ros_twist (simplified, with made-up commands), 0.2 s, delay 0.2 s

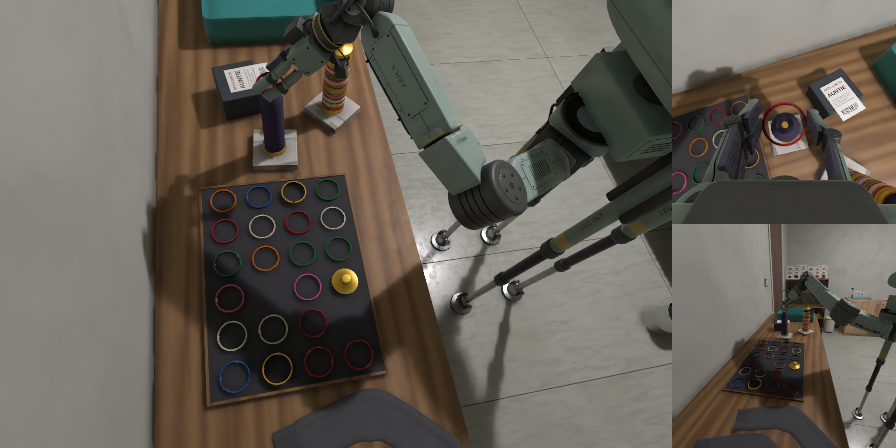R 837 -201 254, 63 -19 -76, -34 -94 -5, 58. Base. Camera 881 383 841, -17 -39 -91, -98 20 9

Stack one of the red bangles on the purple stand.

twist: {linear: {x: -0.002, y: 0.000, z: -0.130}, angular: {x: 0.00, y: 0.00, z: 0.00}}
gripper: {position: 0.056}
cmd_vel: {linear: {x: 0.000, y: 0.000}, angular: {z: 0.00}}
